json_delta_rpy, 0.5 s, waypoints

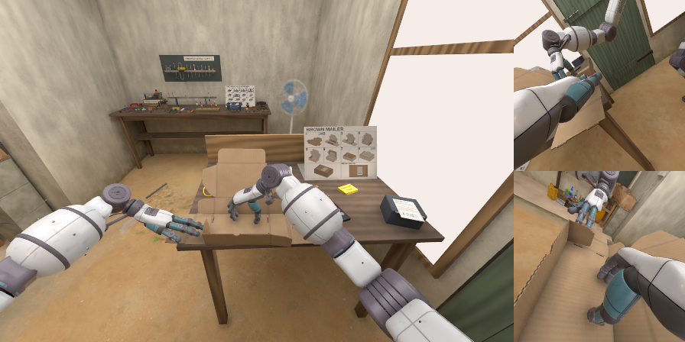R 781 49 842, 0 1 -100, 28 96 1, 70, tips 21 12 153, 30 102 154, 6 103 154. L 698 326 811, -1 -25 -97, 1 97 -25, 35, tips 73 -128 92, 38 -177 119, 6 -189 126. Base. Head 0 31. Camera 223 0 1414, 85 0 -52, 0 -100 0

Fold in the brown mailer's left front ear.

{"right": {"position": {"x": 0.0, "y": -1.7, "z": -13.4}, "rotation": {"roll": -0.3, "pitch": 0.5, "yaw": -0.1}, "grip": 0.58, "thumb": {"thumb_x": 0.2, "thumb_y": 1.3, "thumb_z": 0.2}, "index": {"index_x": -0.1, "index_y": 0.1, "index_z": 0.1}, "middle": {"middle_x": -0.1, "middle_y": 0.2, "middle_z": 0.9}}, "left": {"position": {"x": 11.7, "y": -55.7, "z": -2.4}, "rotation": {"roll": 0.0, "pitch": 0.0, "yaw": -3.9}, "thumb": {"thumb_x": -0.6, "thumb_y": -0.3, "thumb_z": -0.2}, "middle": {"middle_x": -0.1, "middle_y": -0.9, "middle_z": -0.8}}, "base": {"forward": 0.0, "left": -0.1, "turn_left": 0.0}}
